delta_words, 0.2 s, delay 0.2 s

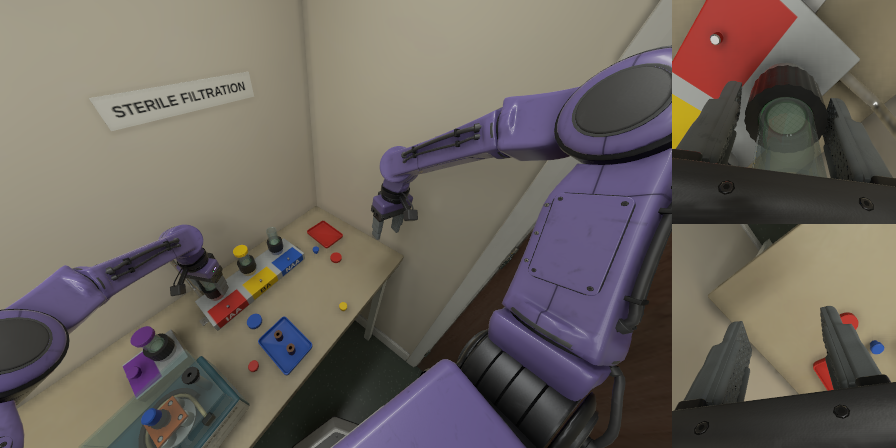R 147 465 464, 0 100 0, -90 0 -43, 56. L -381 618 369, 0 100 0, -98 0 20, 64. Base. Camera 696, 0 69 73, 100 0 0

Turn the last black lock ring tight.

R right 0 L right 0 ccw 61 close 1 B500500500
